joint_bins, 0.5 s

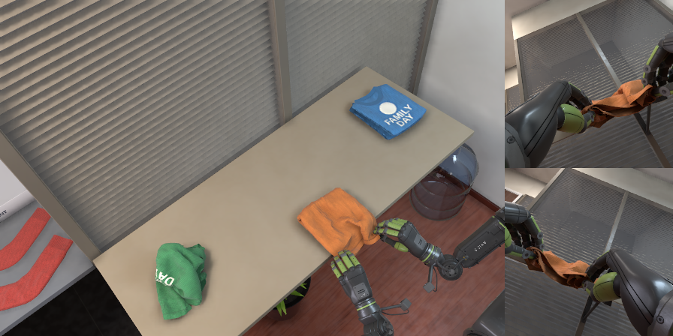R joints 36 36 -99 95 -85 -76 136, 459 -71 -10, 88 35 -33, 35 0 94, 0, tips 16 45 122, 20 59 126, 4 59 125, -13 53 122, -28 55 109. L joints 35 35 -95 94 -86 -73 134, 470 61 -2, 88 -34 -32, -34 1 -94, 0, tips 16 -47 121, 21 -61 126, 4 -61 125, -13 -57 121, -28 -58 109. Torso joints 479. Base. Camera 74 561 1290, 52 -31 -79, -63 -76 -12

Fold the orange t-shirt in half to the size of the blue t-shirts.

129 134 128 135 128 129 127 0 128 128 128 128 128 128 128 128 128 128 128 128 128 128 128 131 130 125 134 131 126 124 0 128 128 128 128 128 128 128 128 128 128 128 128 128 128 128 128 128 128 128
